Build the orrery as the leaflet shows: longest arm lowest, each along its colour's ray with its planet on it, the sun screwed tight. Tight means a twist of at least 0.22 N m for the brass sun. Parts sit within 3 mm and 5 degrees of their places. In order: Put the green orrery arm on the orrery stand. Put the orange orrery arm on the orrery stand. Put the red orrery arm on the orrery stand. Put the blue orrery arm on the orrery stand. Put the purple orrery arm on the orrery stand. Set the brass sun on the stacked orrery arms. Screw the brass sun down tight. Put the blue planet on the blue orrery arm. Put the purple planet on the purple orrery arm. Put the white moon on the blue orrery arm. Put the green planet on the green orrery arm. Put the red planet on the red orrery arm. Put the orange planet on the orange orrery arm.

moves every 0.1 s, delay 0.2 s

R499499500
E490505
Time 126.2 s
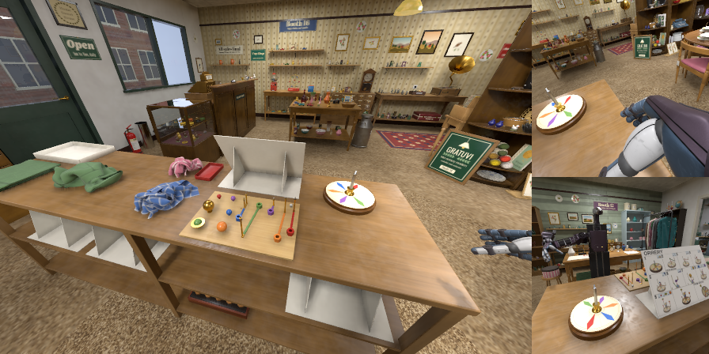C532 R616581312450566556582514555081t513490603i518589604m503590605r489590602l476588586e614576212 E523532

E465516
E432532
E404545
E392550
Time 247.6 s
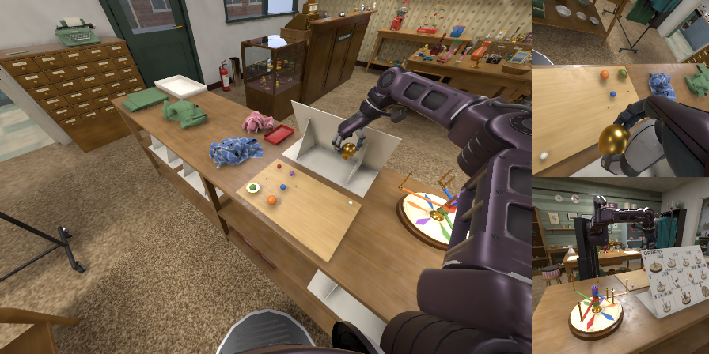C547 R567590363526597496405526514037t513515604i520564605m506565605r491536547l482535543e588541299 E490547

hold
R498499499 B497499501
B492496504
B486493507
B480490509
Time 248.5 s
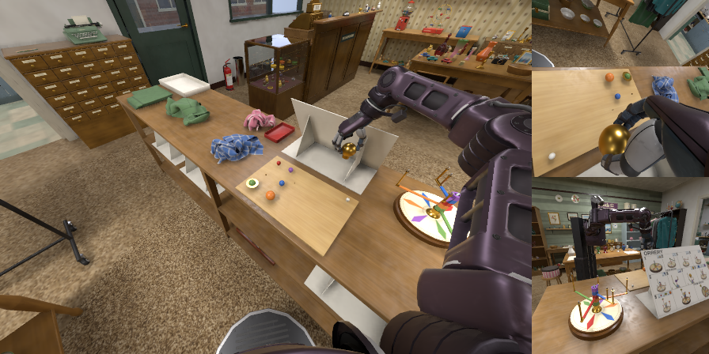C547 R567589363526597496405526514037t513515604i520564605m506565605r491536547l482535543e589541297 E490547

B453476522
B450475523
B446473525
Rt503522495 B443471526
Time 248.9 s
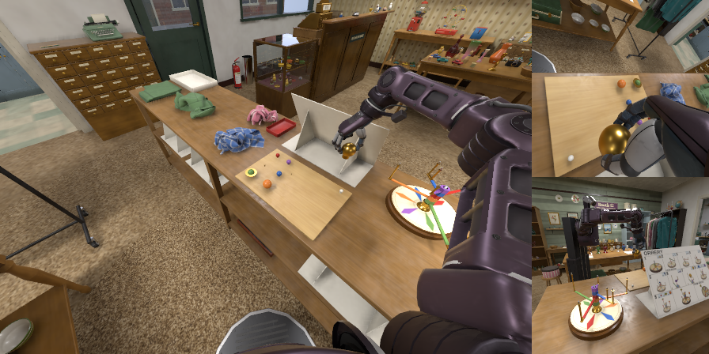C547 R567589363526597496405526514037t513515604i520564605m506565605r491536547l482535543e589541297 E490547

B439469528
B437468529
B435466530
B434466530
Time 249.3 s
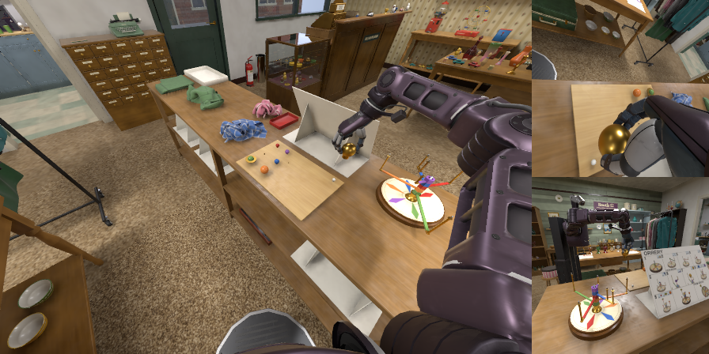C547 R567590363526597496405526514037t514515605i520564605m506565605r491536547l482535543e588541299 E490547

B433466531
B431465532
B432465531
B433465530
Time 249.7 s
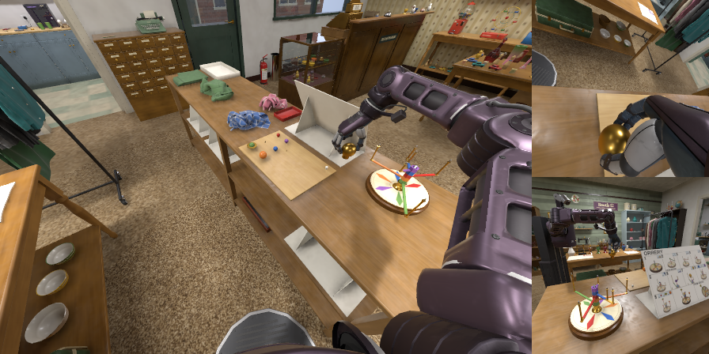C547 R567590363526597496405526514037t514514605i520564605m506565605r491536547l482535543e589541297 E490547

B434466530
B436467530
B438468529
B440469528
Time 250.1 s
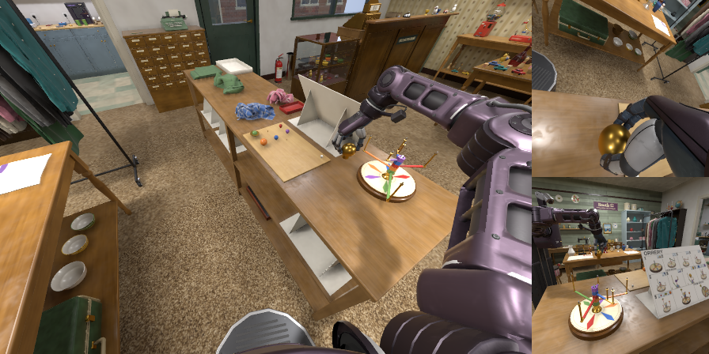C547 R566589363526597496404526515037t514514605i520564605m506565605r491536547l482535543e588541297 E490547

B444471526
Rt501523494 B447474524
B450475523
B455478521
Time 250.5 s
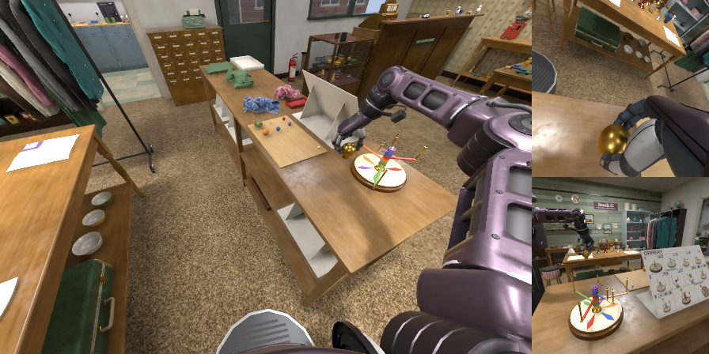C547 R566589363526597496404526515037t514514605i520564605m506564605r491536547l482535543e588541298 E490547

B461480518
B466483515
B471485513
B476488511
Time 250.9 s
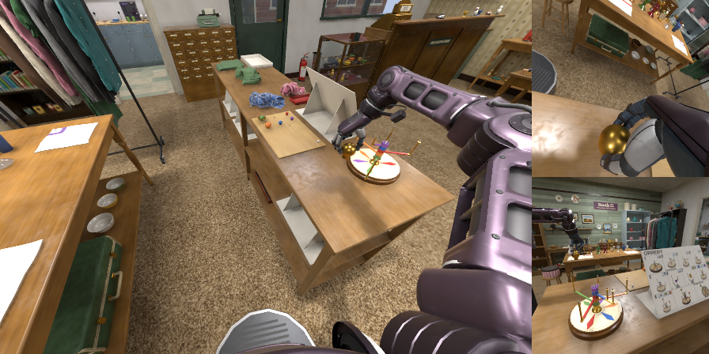C547 R566589363526597496404526515037t514515604i520564605m506565605r491536547l482535543e587541300 E490547

B482491509
B488494506
B494497503
B498498501
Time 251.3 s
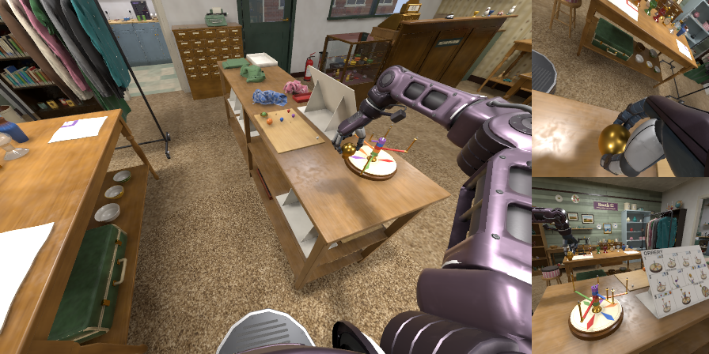C547 R566589363526597496404526515037t514515604i520564605m506565605r491536547l482535543e587541300 E490547

B500493502
B500486505
B500479509
B500472512
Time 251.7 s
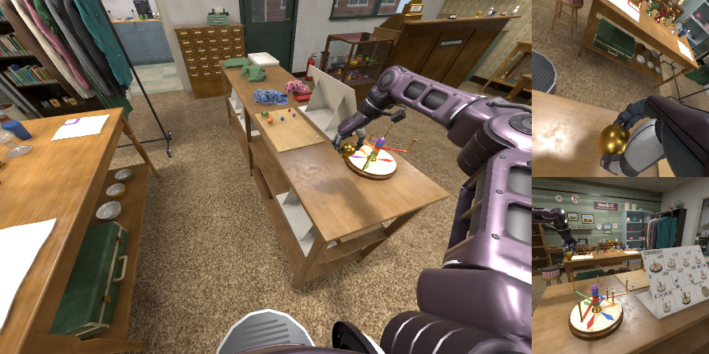C547 R567589363526597496405526514037t514515604i520564605m506565605r491536547l482535543e589541300 E490547

B500466514
R499499499t500523494 B499460516
B499455518
B500450520
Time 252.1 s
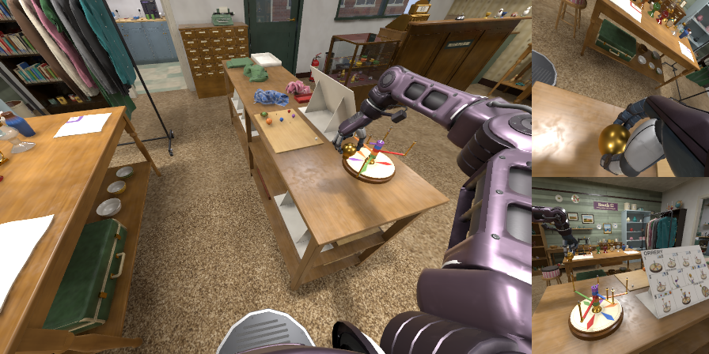C547 R567590363526597496405526514037t514515604i520564605m506565605r491536547l482535543e588541299 E490547

B500446521
B500443522
B500441524
B500439525
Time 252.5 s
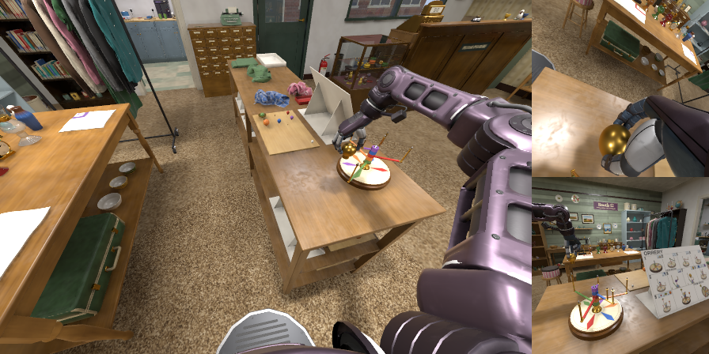C547 R567590363526597496405526514037t513515604i520564605m506565605r491536547l482535543e590541300 E490547

B499438525
B499437525
B500437525
B500439524
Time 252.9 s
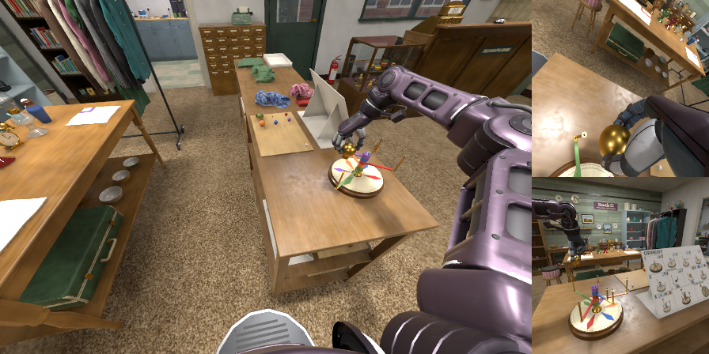C547 R567590363526597496405526514037t513515604i520564605m506565605r491536547l482535543e590541300 E490547

B500441523
B500444522
B500447521
Rt503522495 B500452519
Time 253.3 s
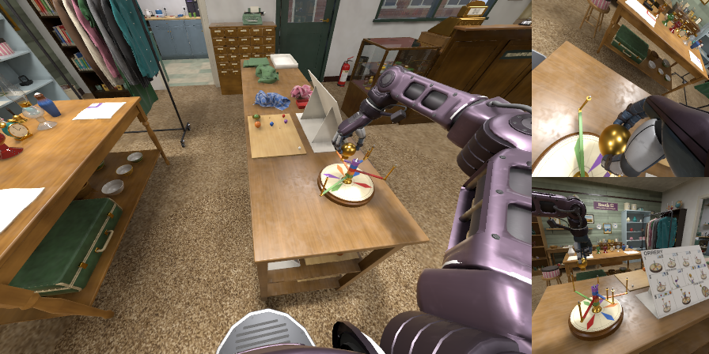C547 R566590363526597496404526514037t513515604i520564605m506565605r491536547l482535543e589541300 E490547

B499457517
B499463515
B500468513
B500475510
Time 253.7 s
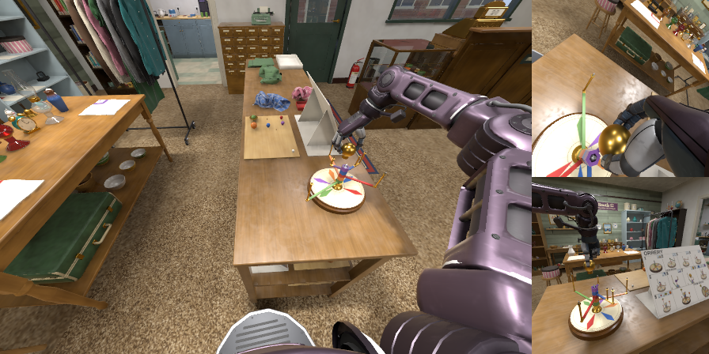C547 R566590363526597496404526514037t514515605i520564605m506565605r491536547l482535543e588541300 E490547

B500481508
B499488505
hold
hold
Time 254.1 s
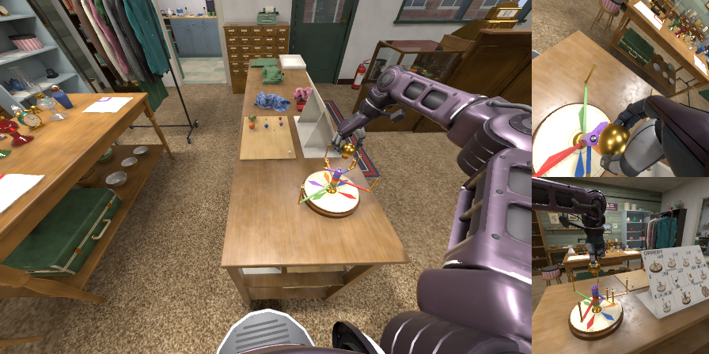C547 R566590363526597496404526514037t514514605i520564605m506565605r491536547l482535543e587541299 E490547

hold
hold
hold
hold
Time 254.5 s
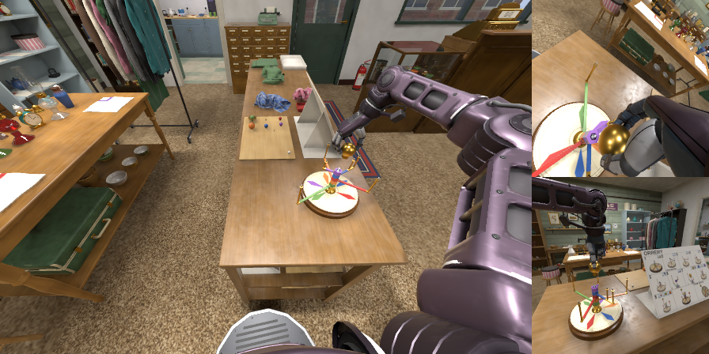C547 R566589363526597496405526514037t514514605i520564605m506565605r491536547l482535543e588541299 E490547

hold
hold
R494506494500499500500t501523494i498488498m500489497
R491514491500498500500e505501496
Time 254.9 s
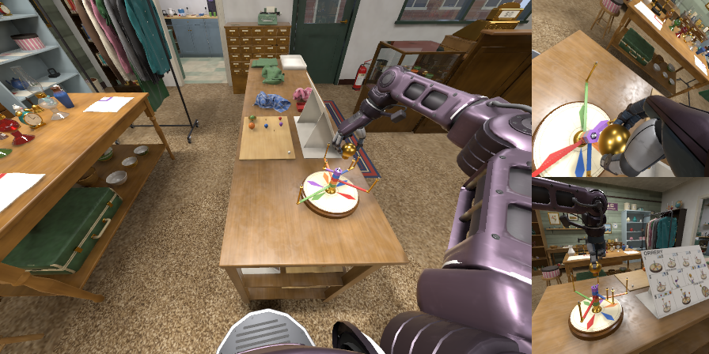C547 R566590363526597496405526514037t514514605i520564605m506565605r491536547l482535543e587541299 E490547

R493517492e504501497
R496515496e502502498
R498509498
hold
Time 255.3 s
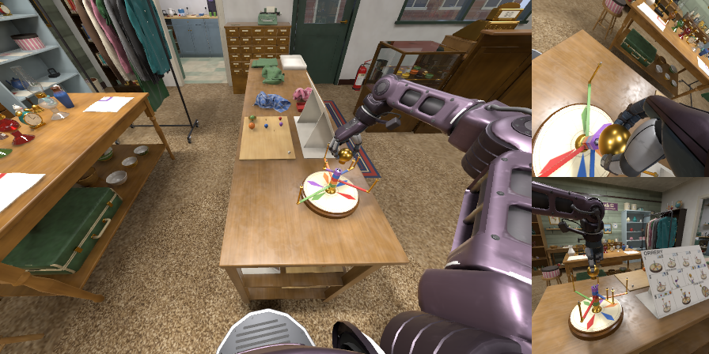C547 R564596361526597496404526513037t513515604i520564605m506565605r491536547l482535543e589542298 E490547

R499499499
hold
hold
R499502499
R499505498
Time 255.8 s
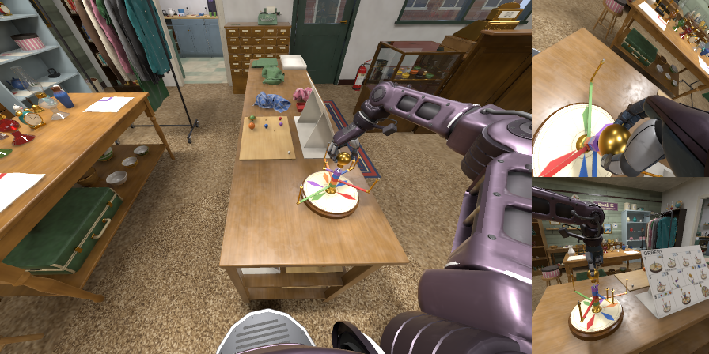C547 R564597361526597496404526513037t513515604i520564605m506565605r491536547l482535543e589542298 E490547

R500507498
R500508499
R499508499
R498507499
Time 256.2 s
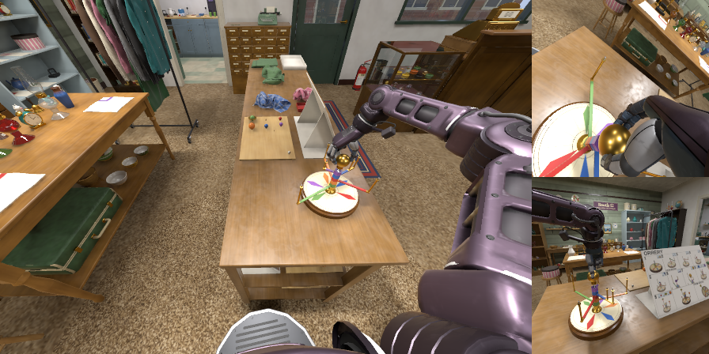C547 R564600361526597496404526513037t513515604i520564605m506565605r491536547l482535543e589544298 E490547

R499504498
hold
R499500499
hold
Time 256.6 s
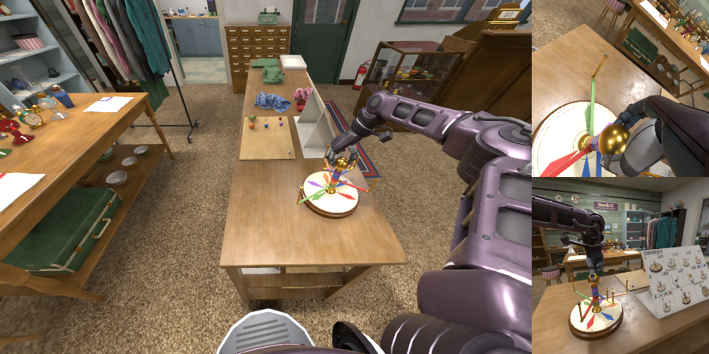C547 R564602361526597496404526513037t513515604i520564606m506565605r491536547l482535543e589544298 E490547

hold
R500499500500511500500t501520495i498489498m500490497
R500499500500525500500t500518496i499490498
R501499501500540500500t500517497i499491499m500491498e512494487
R501499501501551500500t501516497m500492498
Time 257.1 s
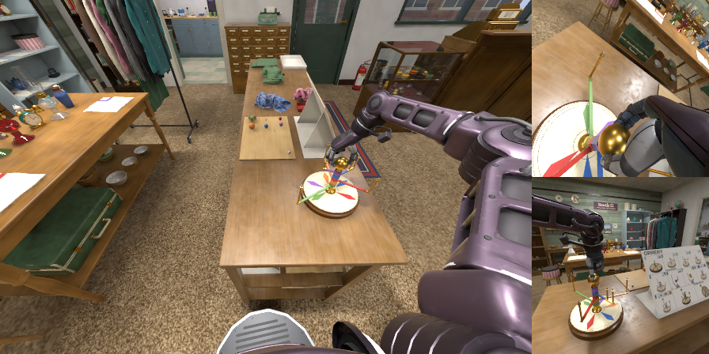C547 R564602361525596492408526528038t513515604i520564606m506565605r491536547l482535543e591544297 E490547

R502499501501558500500t501515497i498492498
R502499500501559500500m499492498e511499488
R502499500500559500500t501514497
R503499500500559500500t501513498
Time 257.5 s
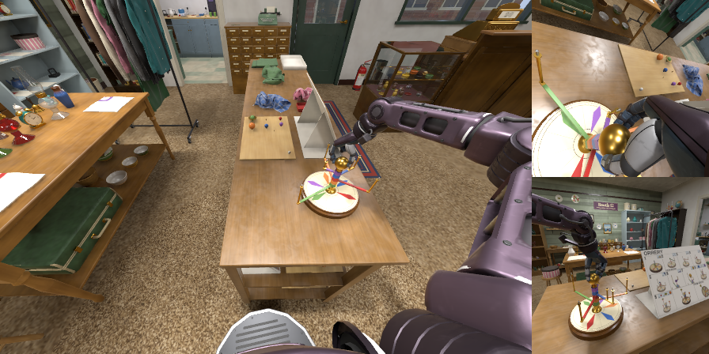C547 R564602361513596477454526585038t513515604i520565605m506566605r491536547l482535543e595541292 E490547

R503499499501559500500i499491499e495489503
R503499498501560500500
R503499498500559500500e486488511
R502499497500557500500
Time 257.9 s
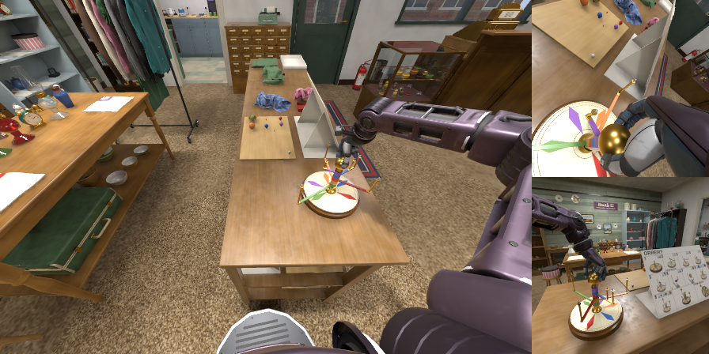C547 R565602361491597475532526591038t514515604i520565605m506565605r491536547l482535543e594538292 E490547

R502499497500548499500
R501499497500535499500t499510498i499494499m500495499
R501498497500519499500t500504500i500498500m500498500
R500497497t500499500i500501500m500501500
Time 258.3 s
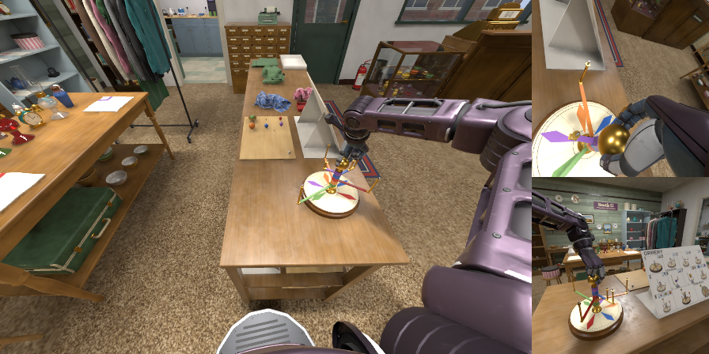C547 R565602361477597487584526548039t514513604i520564605m506565605r491536547l482535543e588536297 E490547

R500497498500501500500t500497500i500504500m500504500
R499497498t500496500i500505500m500506500
R499496499t499494500i499507500m500506500r500499503l500499503
R498495499500498500500t498496500i499504500l500499502
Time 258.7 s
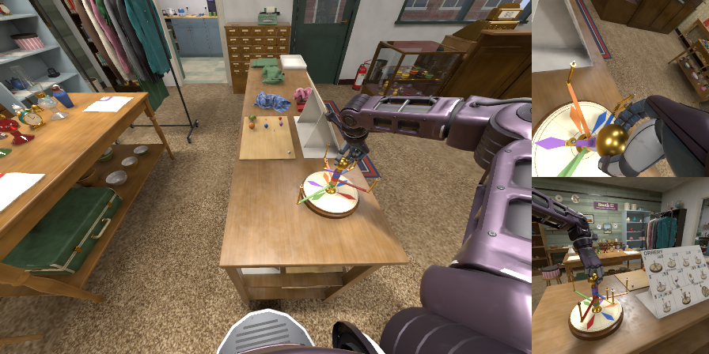C547 R565602361477597488585526545045t515510605i521568605m506568606r491536547l482535543e587535298 E490547

R498495500500489500500r500498506l500499504
R498495500500477500500r500500504l501498503e508500493
R498497500500462500500r500500503l501498503e513501488
R498499500500450500500r500500502l501499502
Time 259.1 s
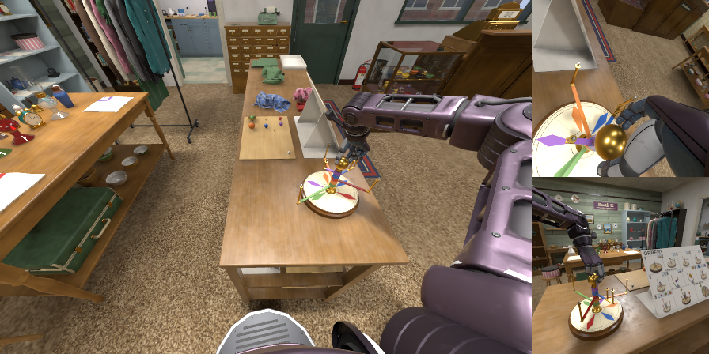C547 R565600361480597484577526558053t513506605i520572605m506572605r491534552l482534547e589535296 E490547

R497499500500445500500
R497499500500444501500r500500502l500500501
R497499499500444500500l500500501
R497499499501444500500r500500501l500500501
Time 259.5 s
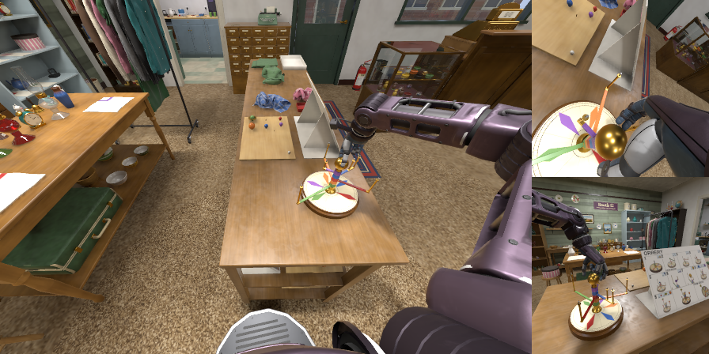C547 R564600361496596474516527595053t513506605i520572605m506572605r491534554l482533549e595539292 E490547

R497500498500443500500
R498500498500444500500
R498500498500444500500
R498499498500445500500e488504513
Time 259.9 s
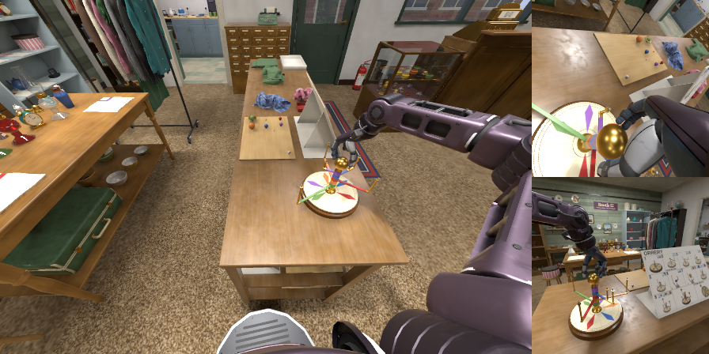C547 R564600361516596479443526578053t513506605i520572605m506572605r491534555l482533550e595543292 E490547

R498499498500454500500
R498498498501467500500
R499500498500482500500
hold
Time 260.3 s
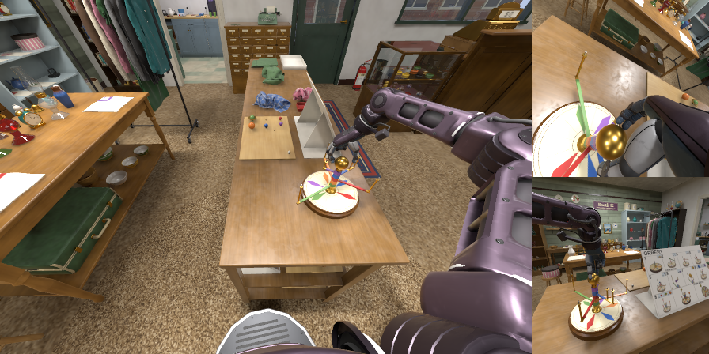C547 R564599361525597493407526527053t513506605i520572605m506572605r491534555l482533550e591545297 E490547

R499499499500499500500
hold
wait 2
R499503499
R499505499t500505500i500496500m500495500
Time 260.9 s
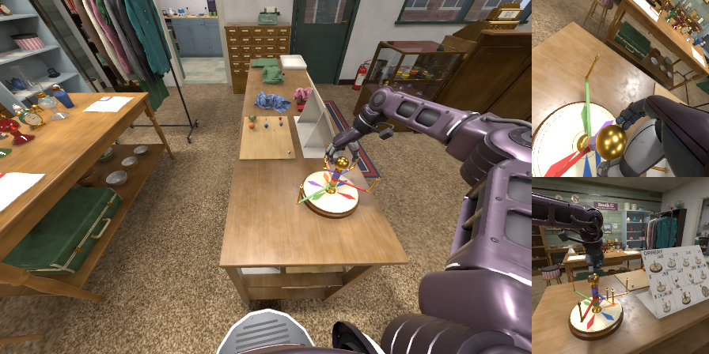C547 R564599361525597494406526522053t513506605i520572605m506572605r491534555l482533550e591545297 E490547

R499505499
R499504499i500496500m500495500
Rt500504500i500495500m500495500
Rt500504500i500495500m499500500
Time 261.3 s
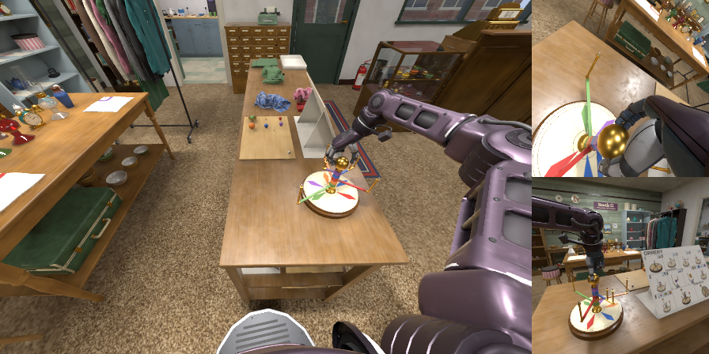C547 R564602361525597494406526522045t513511605i520568605m506568606r491534555l482533550e590546297 E490547

Rt500504500i500495500m500501500
Rt500501500i500499500m500498500
Rt500506499i500497499m500495499
R500499499500502499500t500511498i500494499m500493498r500500497l501500498
R500499499500511499500t501513498i499492499m500492498
R500499499500522500500
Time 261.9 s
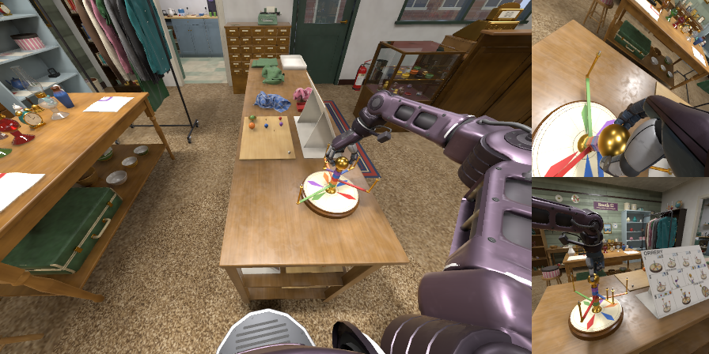C547 R564602361525597494406526523040t513514604i520566605m505566605r491534555l482533549e591546297 E490547

R500499500501537500500t501508499i499494499m500494499r500500498l501500498e511493488
R501499500501548500500t501509499i499493499m499493499r500500498
R501499500500554500500t501511498r500500498l500500498
R502499500500555500500t501512498i499492499m499492498r500500498l500500498e506490491
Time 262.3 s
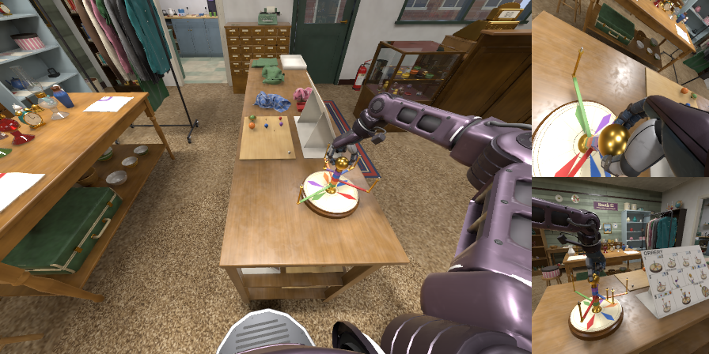C547 R564602361522596485422527556039t513514604i520566605m506566605r491534552l483533547e594544293 E490547

R502499500501555500500t502513498r500500498
R502499499501555500500m500492498r500501498l500501498e501496498
R502499499500555500500t501513498r500501498
R502499498500555500500i499491499
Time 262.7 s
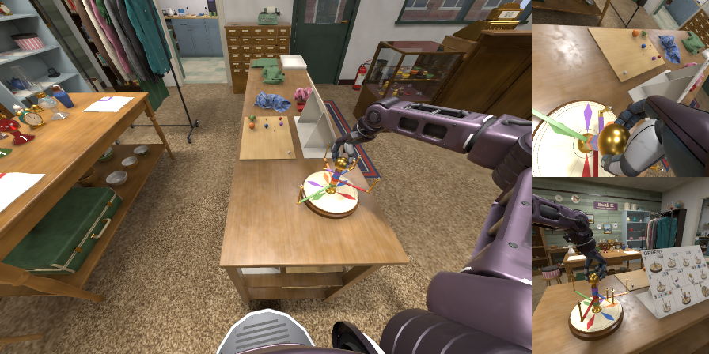C547 R565602361505596474483526595039t513514604i520566605m505565605r492534550l482533545e596541291 E490547

R502499498501556499500
R502499497501553499500e486490512
R501499497500544500500t499513498i499492499r500501499l500501499
R501499497500532500500t499510499i499494500m500495499l500501500
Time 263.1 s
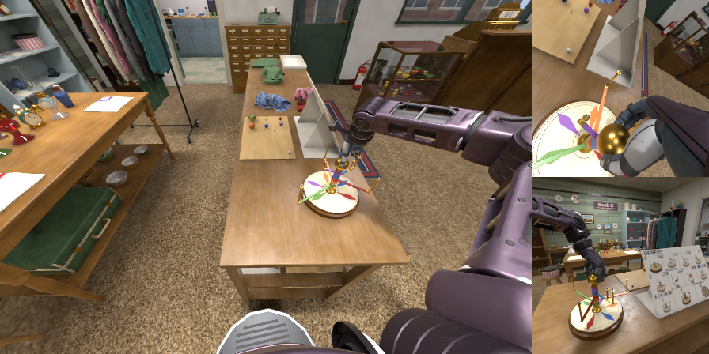C547 R565602361485597479556526579039t514514604i520565605m505565605r492535548l482534543e592539295 E490547

R500499498500518500500t500503500i500498500m500498500
R500498498t500499500i500501500m500501500r500499501l500499501
Rt500497500i500504500m500503500l500499500
R499497498t500496500i500505500m500505500
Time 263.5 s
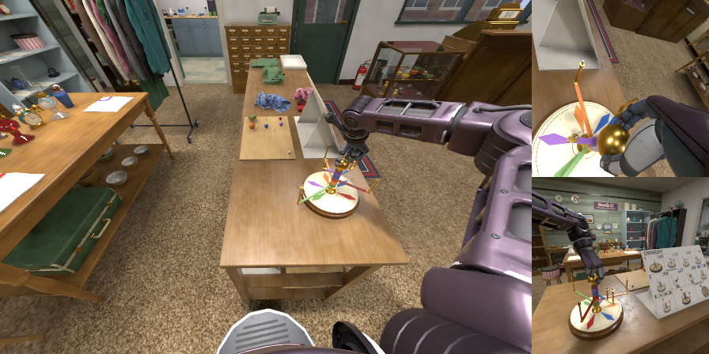C547 R565602361478597486582526552040t514513605i520566606m505565606r492536547l482534543e589538297 E490547

R499496499t499494500i500507500m500507500r500500502l500500502
R499495500500498500500i500503500m500505500l501499503
R499495500500489500500t499497500r500499505e503496496
R498495500500477500500l501500504
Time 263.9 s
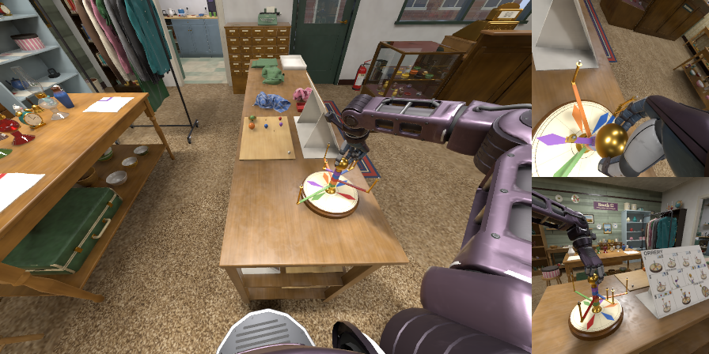C547 R565601361478597486581526552051t514508605i520572606m505571606r492535549l482533544e589537297 E490547

R497497500500462500500t499500500r500500503l500500503
R497498500500450500500r500500502
R498500499500445500500r500500502l500500502e514507487
R497500499500444500500
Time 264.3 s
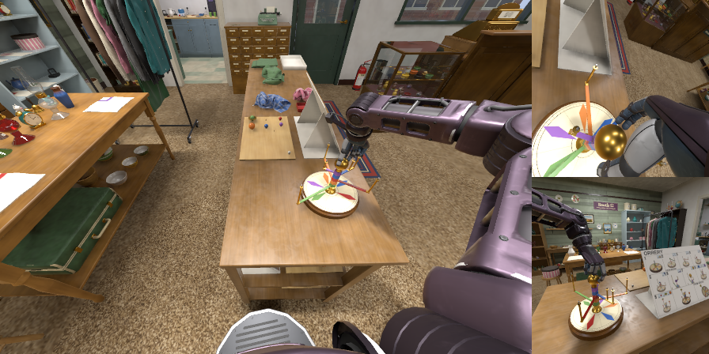C547 R565600361486596478554526580054t513506605i520572606m505573606r492534554l482533549e593538294 E490547

R497499499500444500500
R497499499500443500500
R497499498500443501500
R497499498500444501500e495507507
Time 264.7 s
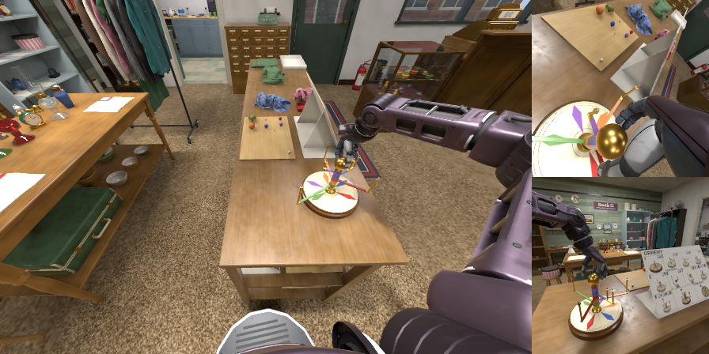C547 R564600361506596474480527594054t512506605i520572606m505573606r492534555l482533550e596542291 E490547

R498499498500443500500
R498499498501445500500
R498500498501454500500
R499500498500466500500
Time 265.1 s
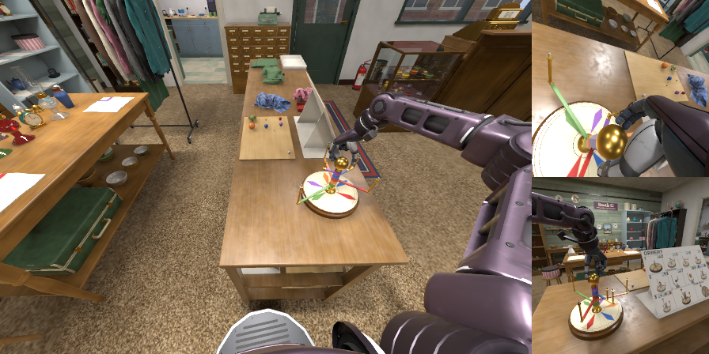C547 R564600361523596488414526543054t512506605i520572606m505573606r492534555l482533550e593545295 E490547

R499500498500481500500
hold
hold
hold
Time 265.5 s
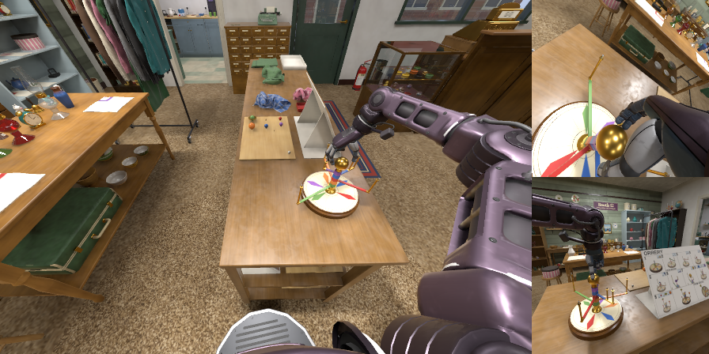C547 R564600361525597496404526514054t512506605i520572606m505573606r492534555l482533550e590546298 E490547

R499502499
R499504499500501499500t500504500i500496500m500495500
R499505499
R500503499i500496500m500495500
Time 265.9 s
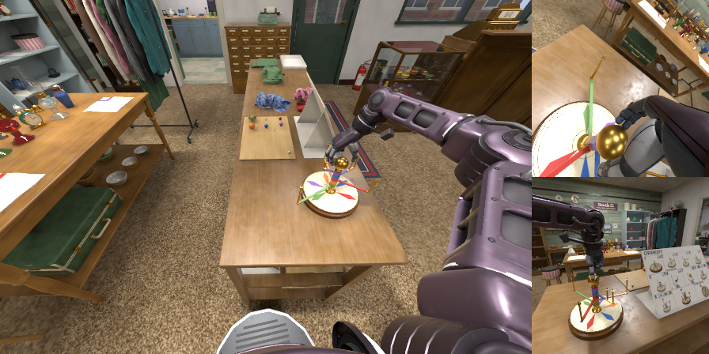C547 R564601361526597496405526514052t513507605i520571606m505572606r492534555l482533550e590547298 E490547

R500501499t500504500i500495500m500494500
R499500499i500495500m500499500
Rt500504500i499500500e499497501
Rt500504500
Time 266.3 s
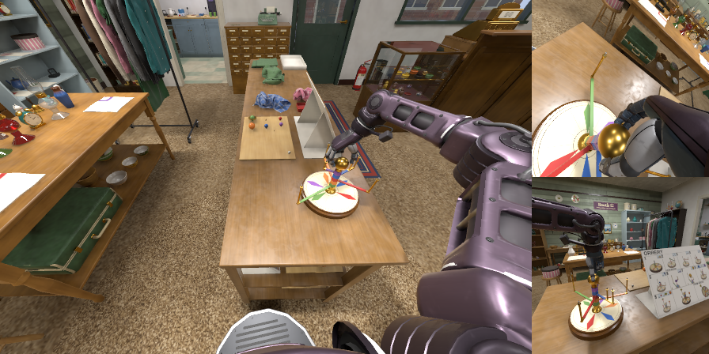C547 R564602361526596496405526515043t513512605i520566606m505567606r492534555l482533550e590547298 E490547

R500499499500500500500t500504500
R500499499500502500500t500500499i500498499m500498499
R499499499500511500500t500505499i500495499m500495499r500500499l500500499
R499499500500523500500t501510498i500493499m500493498r500500497l500500498
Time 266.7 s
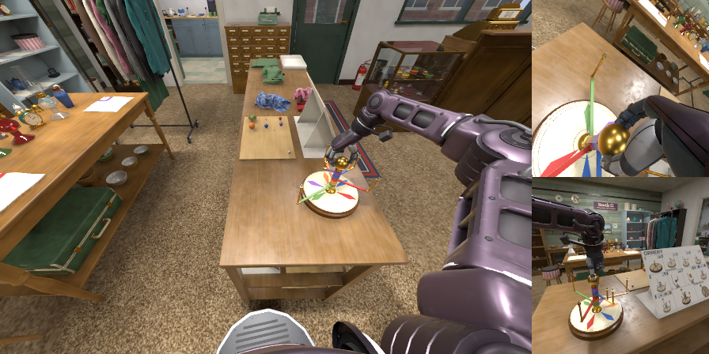C547 R564602361526596496405526515041t513514605i520568606m505568606r492534555l482533550e590546298 E490547

R500499500500538500500t501513498i500493499m500492498l501500498
R501499500501550500500l501500498e513492487
R502499500501556500500t502513498i499493499r500500498l501500498
R502499500501557500500r500500498
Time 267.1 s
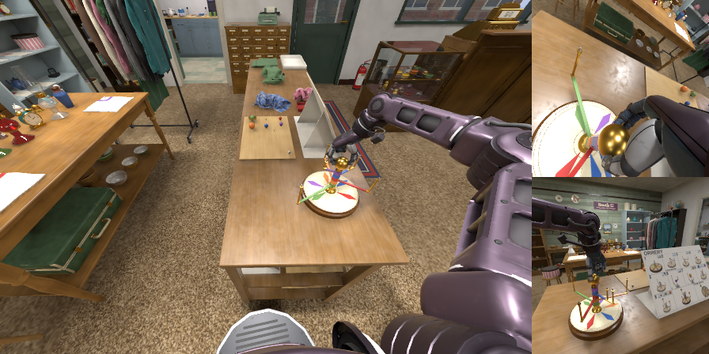C547 R564602361521596484423527559038t512515604i521566605m506566605r492534553l483533548e594544294 E490547

R502499500500556500500i499492499m499492498r500500498l500500498
R502499499500557500500
R502499499501557499500r500500498l500500498
R502499499501557499500
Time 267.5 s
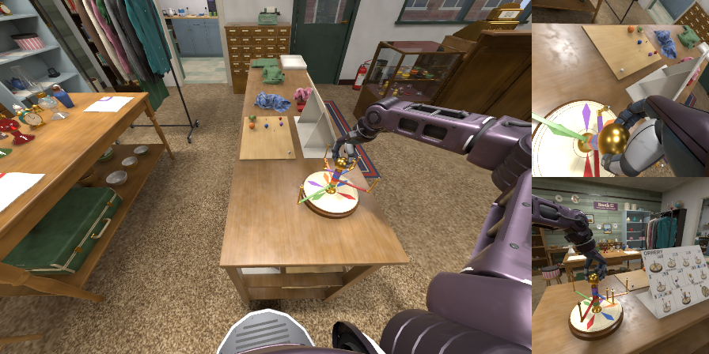C547 R565602361503596473490527596038t513515604i521566605m505566605r492534551l482533546e596541291 E490547

R502499498501558500500
R501499498501555500500t500513498m500493499r500501498l500501499e486492512
R501499498501545500500
R501499498500534499500t500510498i499495499m500495499
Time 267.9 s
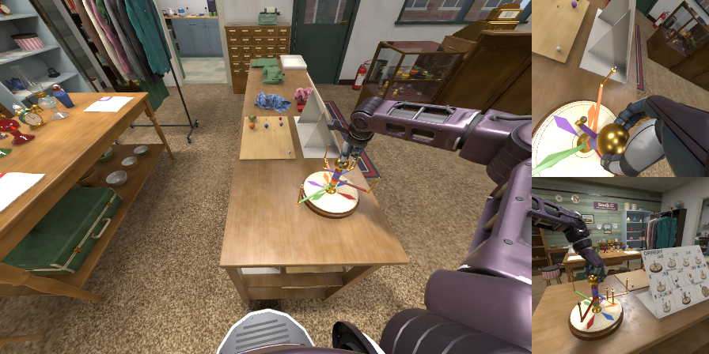C547 R565602361483597480562526574038t514515604i521565605m505565605r492534549l482533544e592539295 E490547

R500499498500518499500t500504500i500499500m500499500r500500501l500499500
R500498498t501500500i500502500m500502500
R500498498500501500500t501498500i500504500m500504500r500499501
R500498499t501496500i500506500m500505500
